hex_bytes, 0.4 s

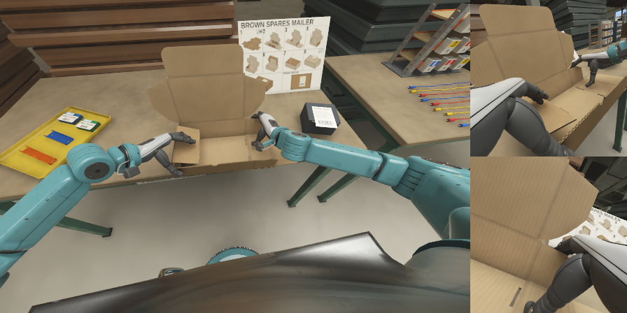R 73 456 433, -42 83 37, 1 -40 92, 83, tips 17 -3 121, 21 95 125, 4 95 125. L -159 414 280, 57 82 4, -23 21 -95, 96, tips 16 8 123, 21 -106 124, 4 -106 125. Base. Head -10 56. Camera 1311, 0 83 56, 100 0 0

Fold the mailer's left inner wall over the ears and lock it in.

8008008008008008000A080080080080E8027FF800800800800800800800800800002800800800800800800800800800800800800800800
